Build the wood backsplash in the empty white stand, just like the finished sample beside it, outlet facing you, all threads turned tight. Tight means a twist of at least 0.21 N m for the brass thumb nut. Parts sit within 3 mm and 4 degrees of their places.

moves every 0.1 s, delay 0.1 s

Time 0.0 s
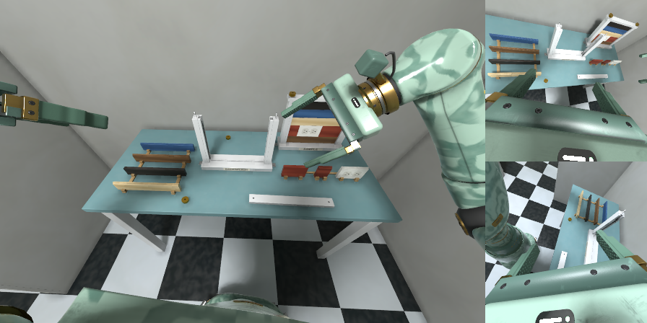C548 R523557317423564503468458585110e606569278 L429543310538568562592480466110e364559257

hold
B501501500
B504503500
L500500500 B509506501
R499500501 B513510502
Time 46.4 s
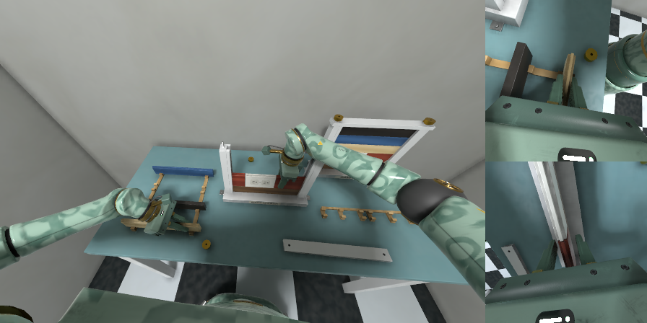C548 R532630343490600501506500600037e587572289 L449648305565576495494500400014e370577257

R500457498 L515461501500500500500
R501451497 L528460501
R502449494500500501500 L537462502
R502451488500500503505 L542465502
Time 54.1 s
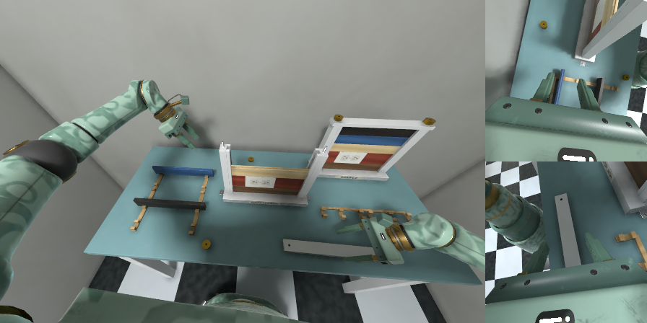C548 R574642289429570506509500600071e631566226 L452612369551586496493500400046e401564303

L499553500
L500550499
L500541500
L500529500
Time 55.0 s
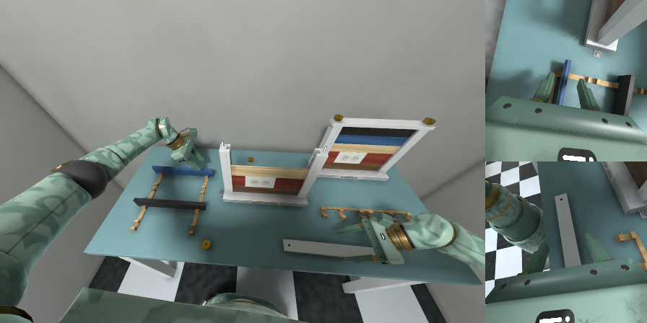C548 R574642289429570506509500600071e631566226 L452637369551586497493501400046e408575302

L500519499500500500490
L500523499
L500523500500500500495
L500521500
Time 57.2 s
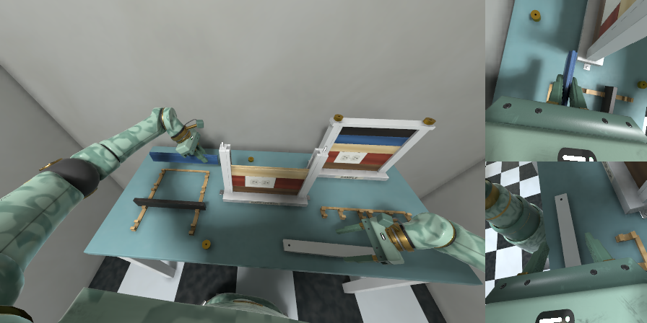C548 R574642289429570506509500600071e631566226 L464621365551586497493500400014e404570302

L529454491
L529453491
L528454491
L529453491
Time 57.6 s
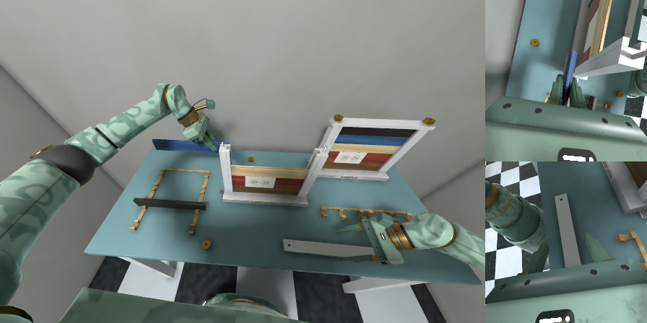C548 R574642289429570506509500600071e631566226 L475603362551586497493500400014e405565305

L530455491
L531456491e519483511
L534460489
L539464488
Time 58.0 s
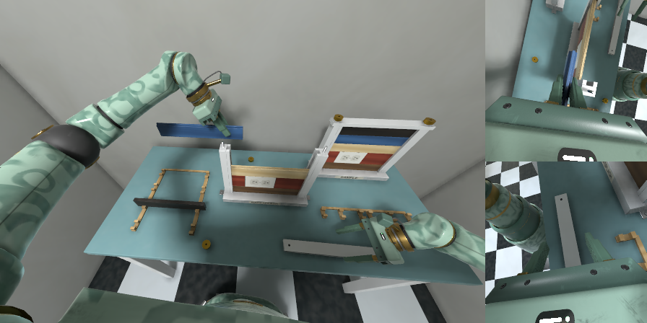C548 R574642289429570506509500600071e631566225 L490581357551586496493500400014e415555311

L544471487
L547479486
L549487485
L551494484
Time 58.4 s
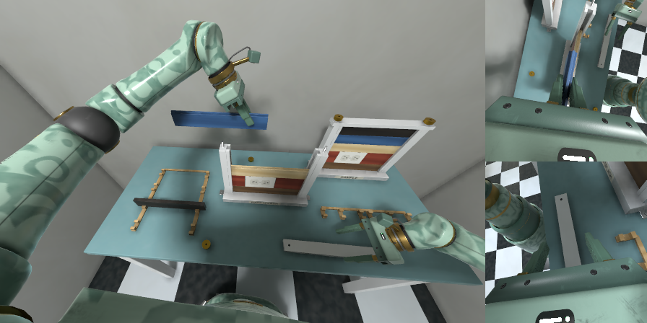C548 R574642289429570506509500600071e631566226 L510570351550586496492500400014e429549315

L551501484e540502501
L551506484e542504499
L551507484e541502496
L547508485e539501494
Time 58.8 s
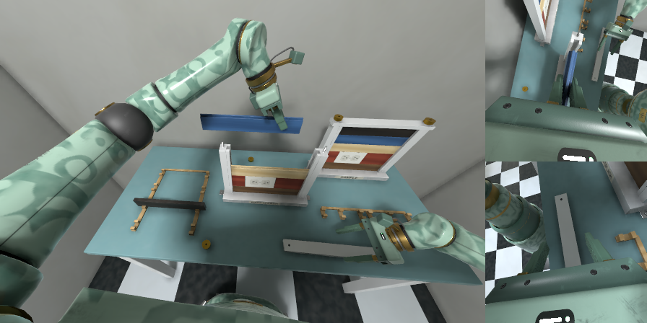C548 R574642289429570506509500600071e631566225 L533571344551586496492499400014e448549314

L531512490
L515515495
L504511499
hold
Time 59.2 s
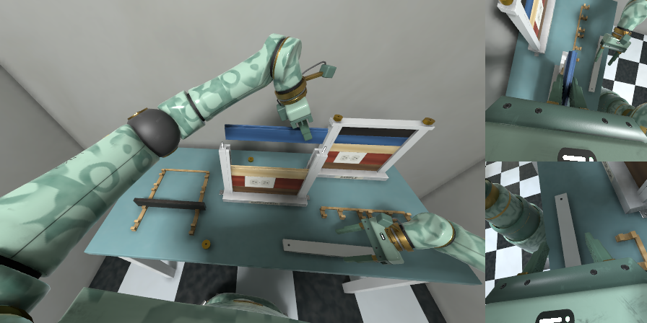C548 R574642289429570506509500600071e631567226 L545577341551586496492500400014e455552313

hold
hold
L499510499
L499521500
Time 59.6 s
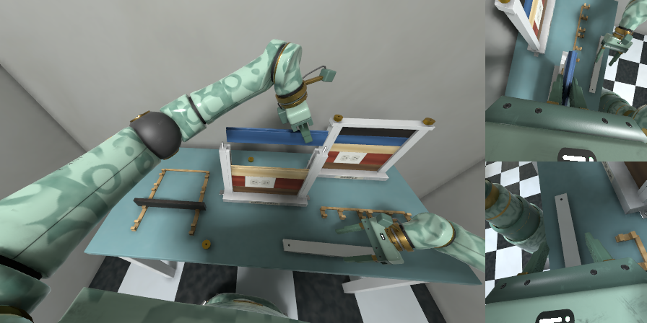C548 R574642289429570506509500600071e631567226 L545579341551586496492500400014e455553313

L499525500
L499525499
L500533499
L500541500
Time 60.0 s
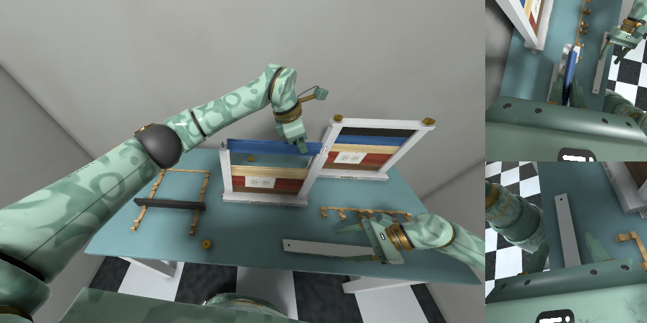C548 R574642289429570506509500600071e631567226 L545592341551586496492500400014e454561311

L499539500
L499530500e501519494
L499521499
L500513499
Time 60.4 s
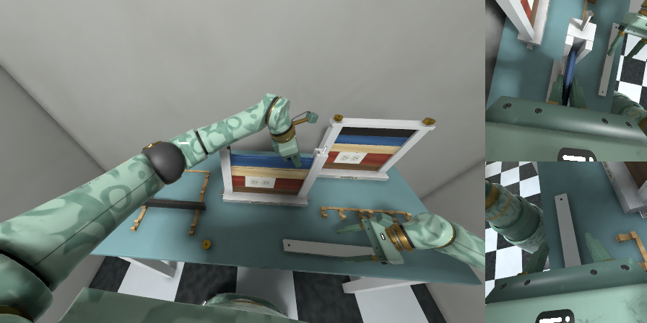C548 R574642289429570506509500600071e631566226 L545606341551586496492500400014e454569309

L500506500
hold
hold
hold
L499502499500500500523
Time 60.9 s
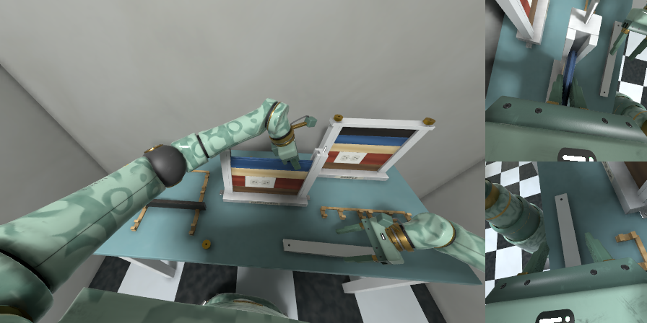C548 R574642289429570506509500600071e631566226 L545607341551586496493500400014e454569308

hold
L500501500
hold
hold
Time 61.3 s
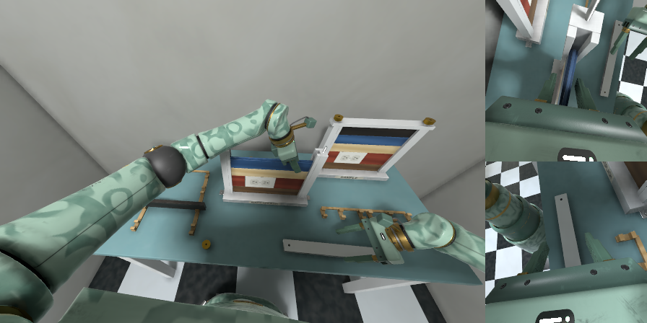C548 R574642289429570506509500600071e631566226 L545608341551586496493500400037e454570308

hold
L500484499
L498468498
L488463492
L477469485500500499500
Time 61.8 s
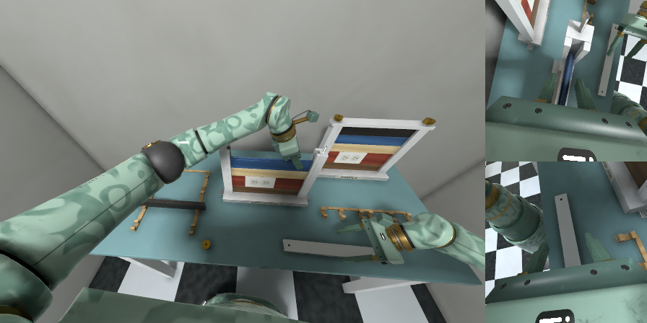C548 R574642289429570506509500600071e631566226 L544599340551586496492500400037e450565311

L466486478499500498500
L459504474499500497500e452523495
L456513471499500497500e450528489
L457514471499500497503e451524485
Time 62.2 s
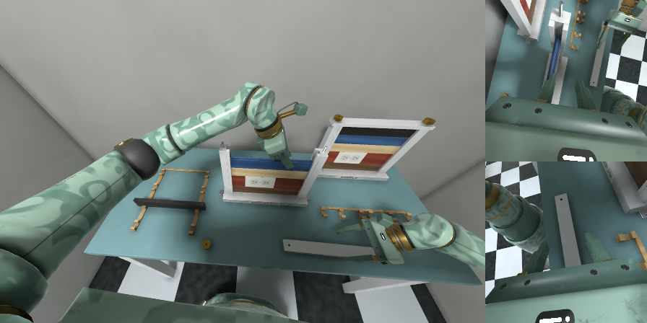C548 R574642289429570506509500600071e631566225 L529595330554584496493500400037e431572309

L457514471499501497500e451520481
L456514471499501498500e451518478
L456514472499500498500
L455514473499500497500
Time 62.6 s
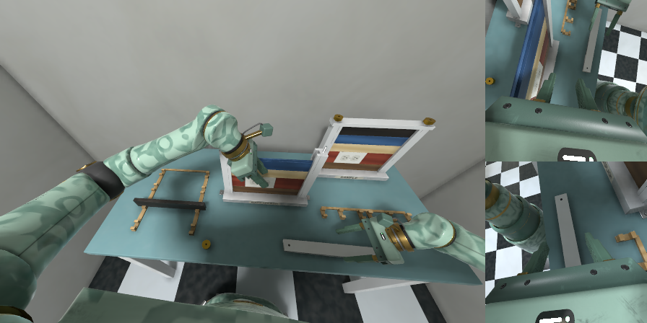C548 R574642289429570506509500600071e631566226 L512600319558582496493500400040e415578302

L453515477499501497500
L452516482500501497503
L451516488500500497500
L450516494499500497500
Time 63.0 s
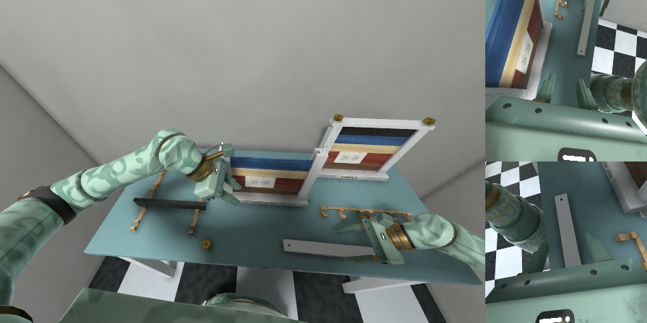C548 R574642289429570506509500600071e631566226 L489607309562578496493501400043e387581283

L450517501499500497500
L450517508499500497500
L451516514500500498500
L453515518500500498500
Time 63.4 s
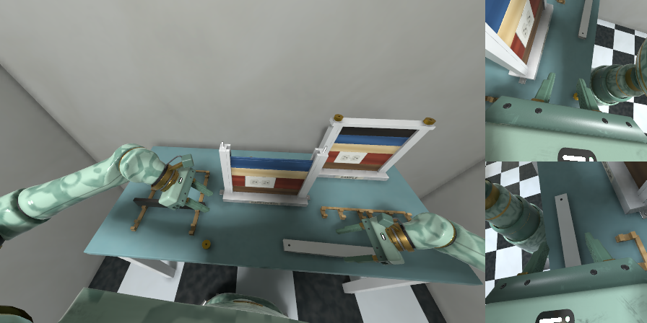C548 R574642289429570506509500600071e631566226 L468614311566575495493500400043e372573268

L454515520500500497500
L454515521500501497503
L454516521500501498500
L455516521500500498500
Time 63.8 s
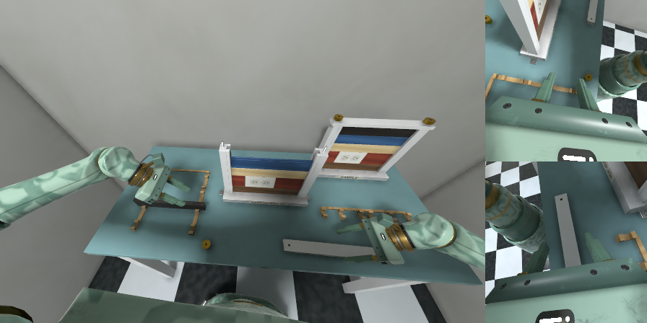C548 R574642289429570506509500600071e631566226 L447621320569572495493500400046e369568264

L460521518500500498500
L468526514500500498500
L483528508
L495526502
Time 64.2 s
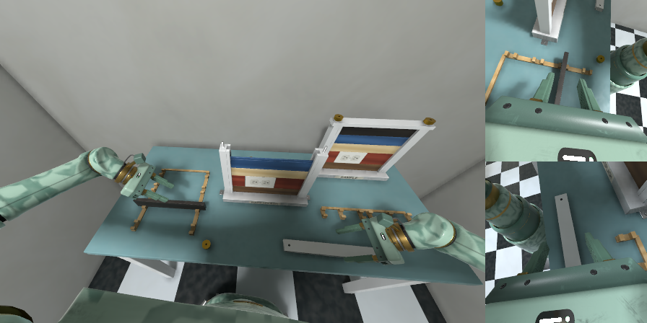C548 R574642289429570506509500600071e632566226 L431631328572569495493500400046e370572265

L500516499
hold
hold
L501499500
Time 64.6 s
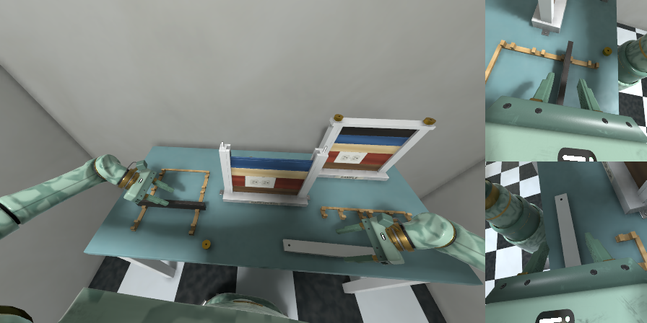C548 R574642289429570506509500600071e631566226 L431637328572570495493500400046e371574265

L501501500500500500497
L500510500
L500519500500500500492
L500523500
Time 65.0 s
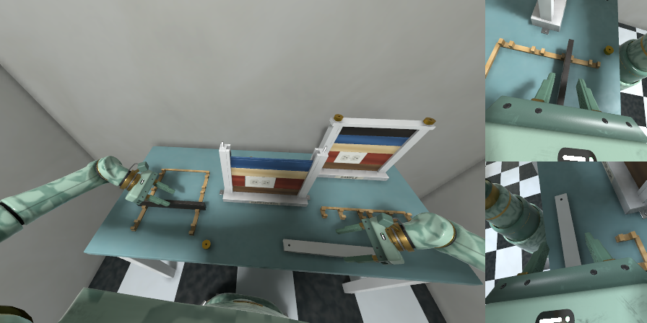C548 R574642289429570506509500600071e631566226 L431641328572570495493500400036e373576266

L500523500500500500494
L500520500
L500517500
L500510499
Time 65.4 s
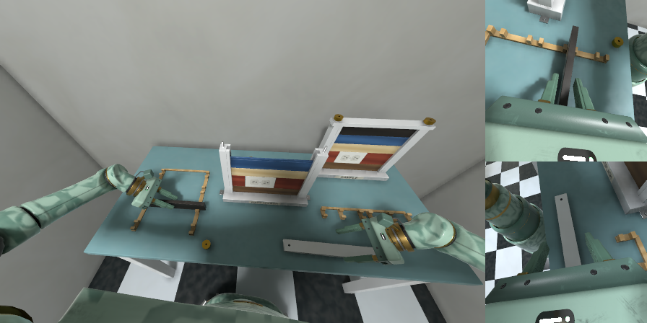C548 R574642289429570506509500600071e631566226 L431650328572569495493500400030e376581267

L500503499
hold
L500500500500500501470
hold
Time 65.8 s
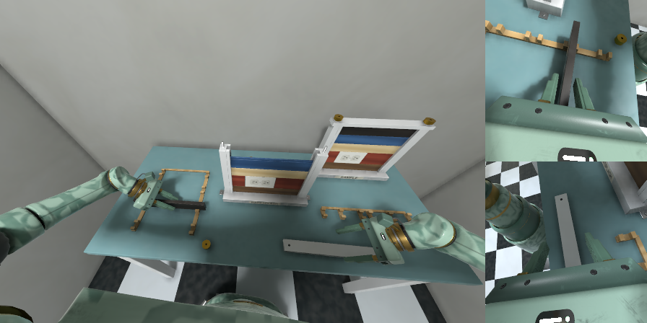C548 R574642289429570506509500600071e631566226 L431651328571570495493500400030e377581267

L500499500
hold
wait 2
L500484500
L503468500
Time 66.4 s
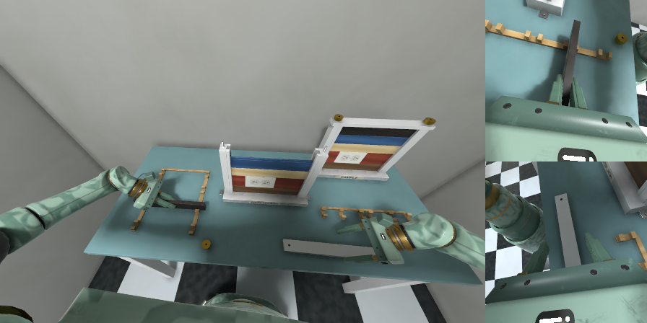C548 R574642289429570506509500600071e631566225 L431651328571570495493500400014e376580267

L515460499
L528459499500500499500
L536462499
L540465498e504501506
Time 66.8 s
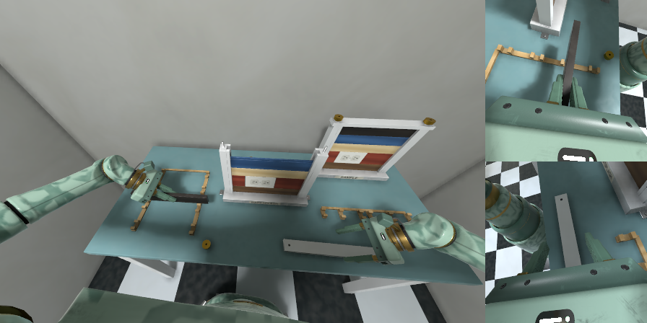C548 R574642289429570506509500600071e631566226 L440634328571570496493500400014e372574267

L542466498e507504509
L542467498
L542467499
L542467499
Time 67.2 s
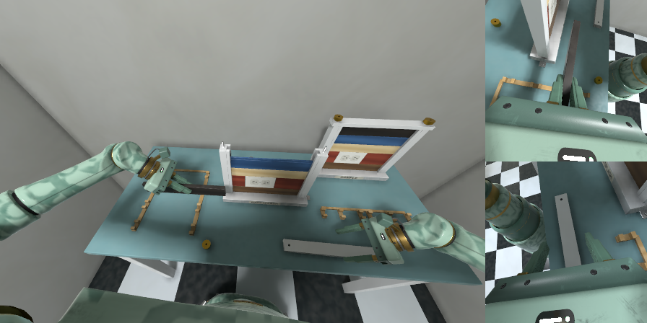C548 R574642289429570506509500600071e631566226 L458619327571570495493500400014e376576273

L541467498
L541467498
L542466498
L542466499500500500500
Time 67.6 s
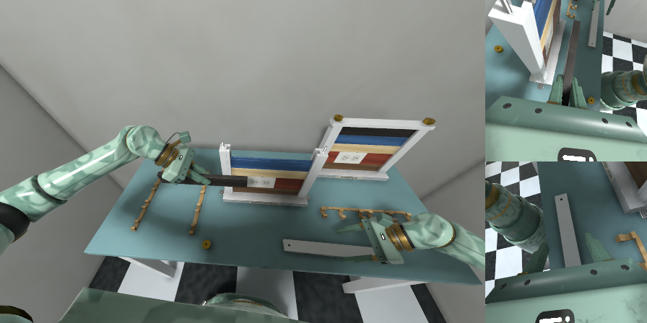C548 R574642289429570506509500600071e631566226 L476604326571570495493500400014e385577283

L542467499
L542467499
L542467501
L541467504
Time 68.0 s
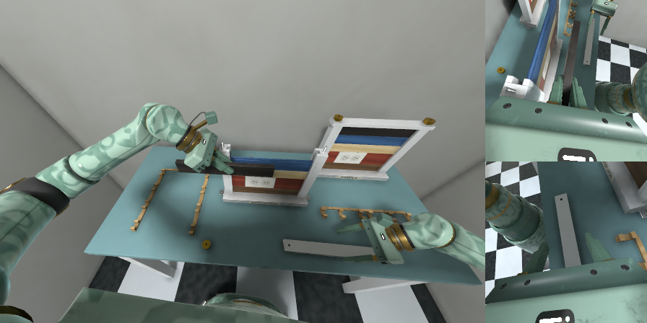C548 R574642289429570506509500600071e631566226 L493592326571570495493500400014e394576293

L541467508
L540468513
L539470519
L536474523
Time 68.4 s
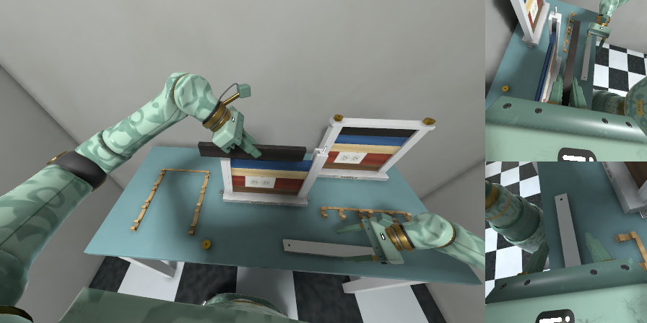C548 R574642289429570506509500600071e631566226 L513576330571571494492500400014e416566308

L532486526
L526499526
L515512518
L504519507e506513497
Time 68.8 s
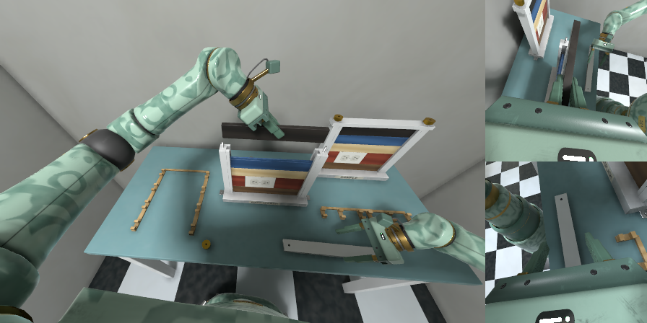C548 R574642289429570506509500600071e631566226 L526572341571571494492499400014e429562312

L499514501
hold
hold
hold
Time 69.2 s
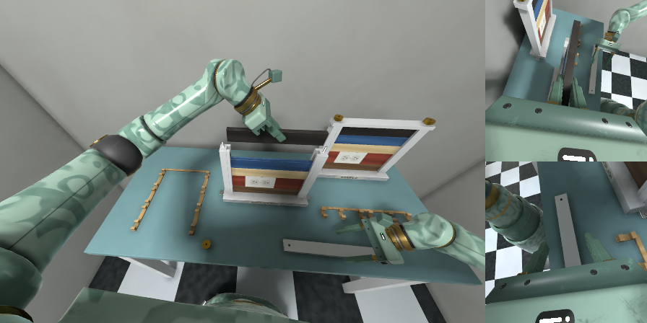C548 R574642289429570506509500600071e631566226 L527577342571570495493500400014e429565311

R500510500 L499511500
R500520500500500500491 L499522500
R500523500 L499525500
R500522500501500500492 L499524500
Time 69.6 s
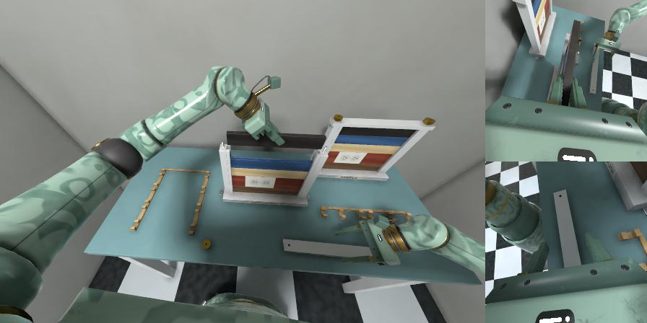C548 R574648289429570506509501600062e629571227 L527583342571570495493500400014e428569310

R500521500 L499525499
R500518500 L500525499
R500510500 L500520500
L500513500
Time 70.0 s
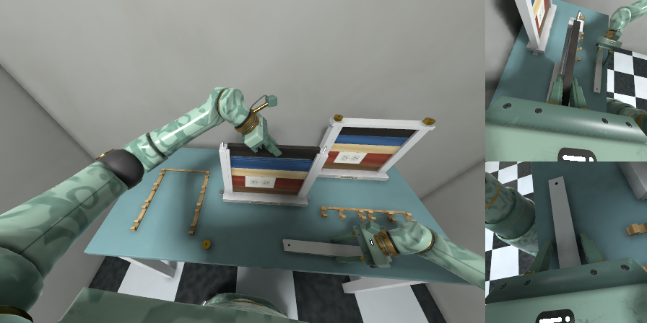C548 R574656289429570506509500600055e627576227 L527594342571570495493500400014e428574308

L499506499
R500499499
hold
hold
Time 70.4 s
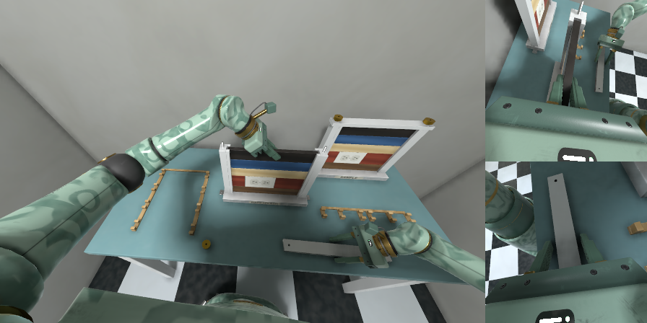C548 R574657289429570507509500600055e627576228 L527596342571570495493500400014e428575307

hold
hold
hold
R499499501
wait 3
R500500500500500500460 L500502500499500501523
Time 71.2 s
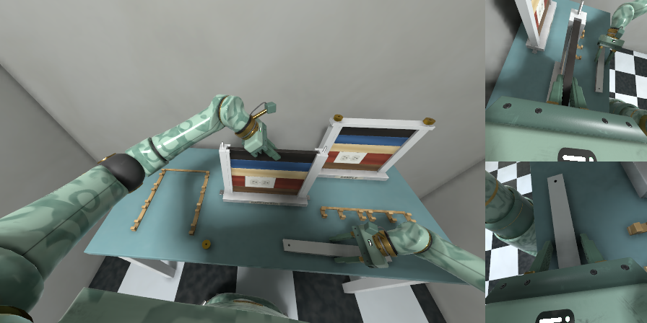C548 R574656290429570507509500600055e627576228 L527596342571570495493500400014e428575308

R500500500500500500460
R500499500500500500460
R500499500500500500490
R500500500500500500490
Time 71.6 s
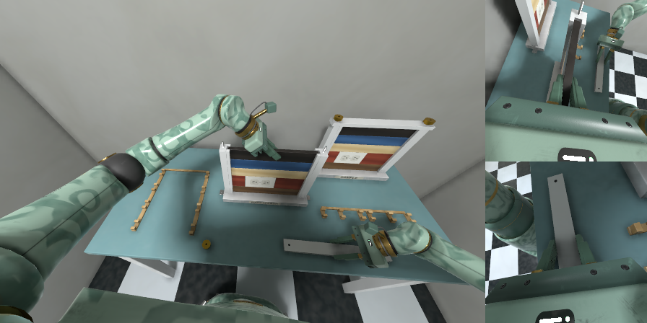C548 R574656290429570507509500600037e627576228 L527596342571570495493500400014e428575308

R500500500500500500490
L500501500500500500500
hold
hold
hold
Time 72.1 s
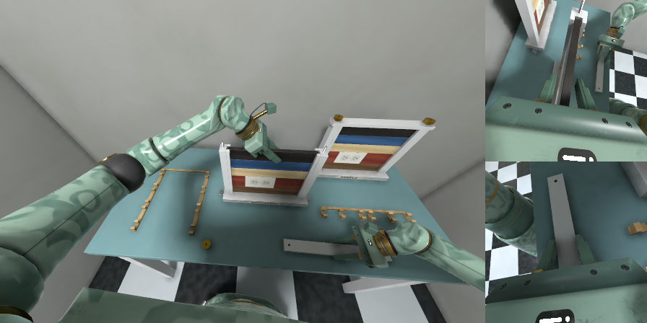C548 R574656290429570507509500600037e627576228 L527597342571570494493500400037e428575307

R499484499 L499483499
R499467500 L498467500500499501500
R497455502 L489460504498496503500
R494449505 L477461508496492506503
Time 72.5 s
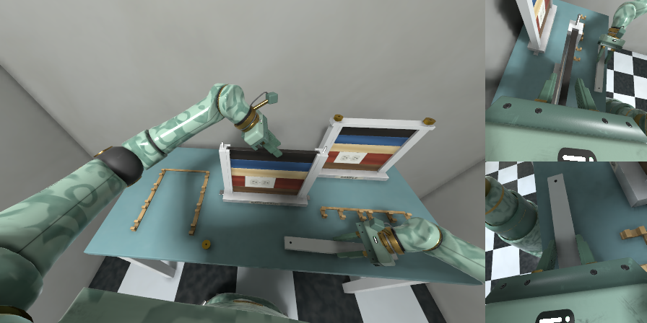C548 R573644290429570507509499600037e630568226 L525585343569572495495498400037e427568310

R490449510 L463473514494488509500e483477505
R486450514 L452486518492484511505
R481454518 L448493519491481512500
R477457522 L447495519492480512500
